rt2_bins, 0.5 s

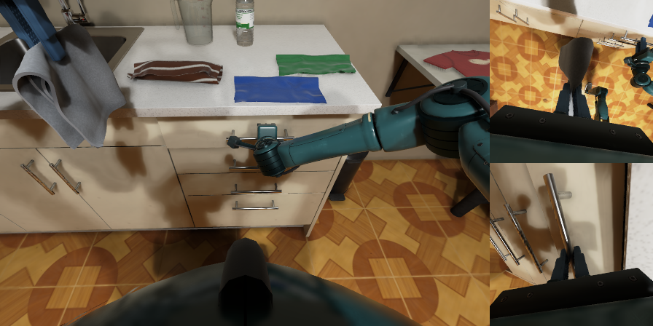R 626 -55 802, 87 0 -50, 50 1 87, 12. L 436 269 1135, 6 1 -100, -1 -100 -1, 9. Base. Head 0 48. Camera 110 1 1267, 67 0 -74, 0 -100 0

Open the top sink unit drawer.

0 114 128 126 128 128 128 255 128 128 128 128 128 128 241 128 128 128 128 128
